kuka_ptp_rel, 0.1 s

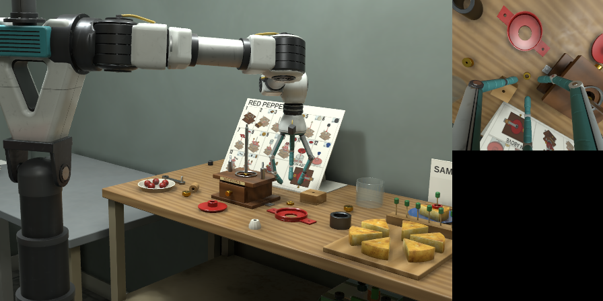R joints 84 67 -100 87 88 -74 -47, 554 -522 78, 0 0 -100, 37 93 0, 52, tips 0 -32 199, 28 16 199, -28 16 199. Torso joints 511. Base. Camera -1251 -803 566, 94 25 -21, 26 -96 1

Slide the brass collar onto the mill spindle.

PTP_REL {A1 -0.60, A2 -0.43, A3 -0.74, A4 -0.52, A5 -0.25, A6 1.30, A7 -0.16}
GRIP(51.7)
SET_torso({t1 2.1})
